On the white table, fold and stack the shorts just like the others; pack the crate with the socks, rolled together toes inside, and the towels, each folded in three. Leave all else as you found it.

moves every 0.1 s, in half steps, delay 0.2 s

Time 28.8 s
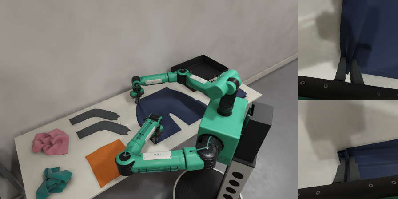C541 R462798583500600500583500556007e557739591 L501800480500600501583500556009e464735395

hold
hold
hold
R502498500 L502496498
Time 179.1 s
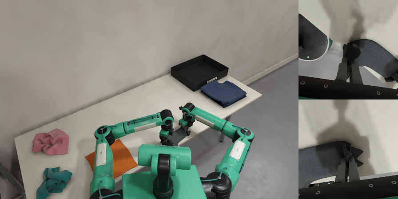C541 R555797502500600500583500556005e625744440 L516776461500600500543500590006e427736438

hold
L498498498500502500500
hold
hold
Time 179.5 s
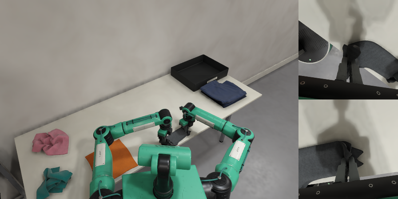C541 R555798502500600500583500556005e626744440 L515777462500600500546500589006e426736438

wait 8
R498498498500500500510
R500498498500500500504
hold
hold
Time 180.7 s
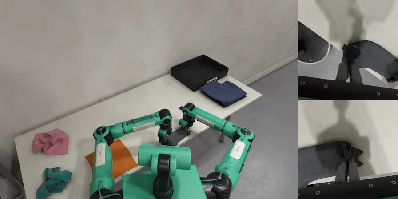C541 R555798502500600500583500556015e626744440 L515777462500600500547500588006e426736438

R500496498500500500508
hold
hold
R498498498
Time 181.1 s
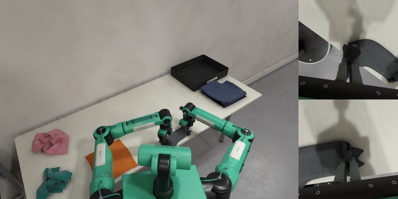C541 R555798502500600500583500556010e626744439 L515777462500600500547500588006e426736438

R498498498500500500508
hold
hold
hold
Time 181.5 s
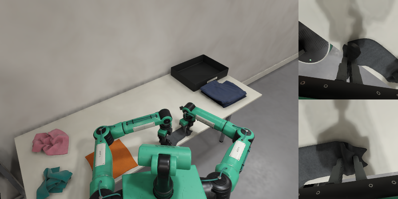C541 R555798502500600500583501556024e626744439 L515777462500600500547500588006e426736438

R500494498502500498503
R500488498
R500480500500500500504
R498472500
R498466500500500500503
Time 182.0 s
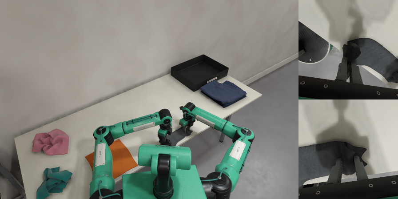C541 R556796502500600500583500556031e626743440 L515777463500600500547500588006e426736438

R500464498
R502464498
R506468502
R510470507500500500504
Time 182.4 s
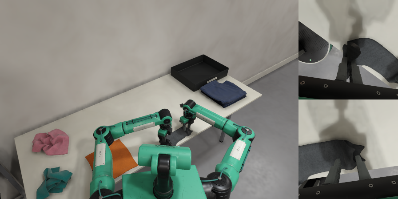C541 R556791503500600500583500556034e626741440 L515777463500600500547500588006e426736438

R515470509
R519468511
R523470515
R519476513500520500500
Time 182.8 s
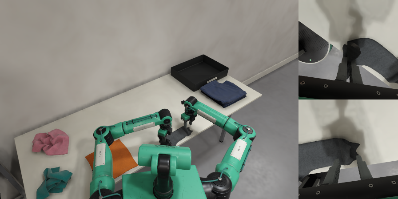C541 R558785504500600500583500556038e626739440 L515777463500600500547500588006e426736438

R512486507500562498500
R502494500500596498503
R498498498500610500500
R498498496502610500500e498498502
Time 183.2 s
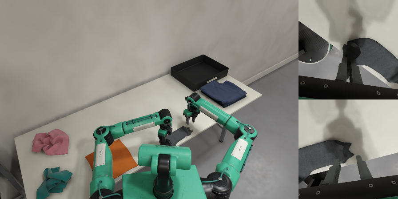C541 R562780507500600500595500530038e627737440 L515777462500600500547500588006e426736438

R498498496500612498500
R498496498500612498500
R498498498500612500500
R498498498502610500500
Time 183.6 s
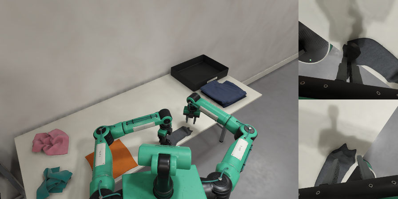C541 R562780507500600500588500452041e627737440 L515777462500600500547500588006e426736438

R498498498502610500500
R498498498500610500500
R498498498500612500500
R498498498500612498500
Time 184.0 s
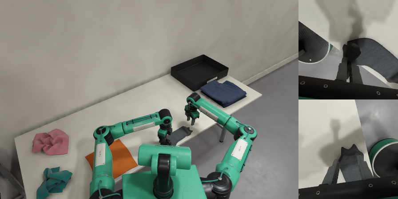C541 R562780507500600500527500404041e627738440 L515777462500600500547500588006e426736438

R498496496500610498500
R498496496500612500500
R500498498502612500500
R500498498500612498500
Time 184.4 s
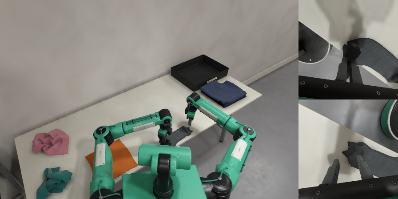C541 R562780507500600499449500414041e626740440 L515777463500600500547500588006e426736438

R498498498500610498500e494502504
R496496498500610500500
R498496498502610500500
R498498498500612498500
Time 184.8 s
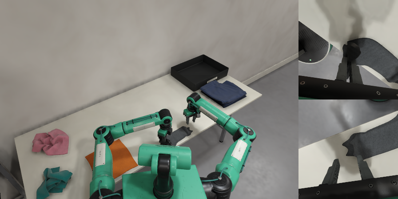C541 R562780507500600500403500477041e626740440 L515777463500600500547500588006e426735438

R498498498500612498500
R498498498500612498500
R500498496500612500500
R500498496500610500500
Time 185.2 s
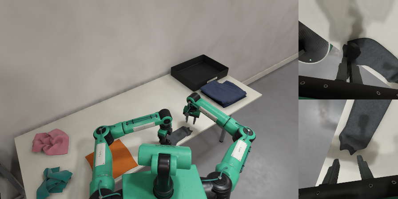C541 R562780507500600500411500546041e626742440 L515777462500600500547500588006e426735438

R498496498500612498500e496502502
R496496498504594502500
R496496498513560511500
R500498498521532515500
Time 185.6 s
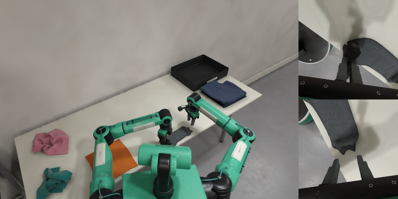C541 R562780507500600500472500596041e626743440 L515777462500600500547500588006e426735438

R500498498523520517500
R498496500523518519500
R496498500521518519500
R498498500521518519500
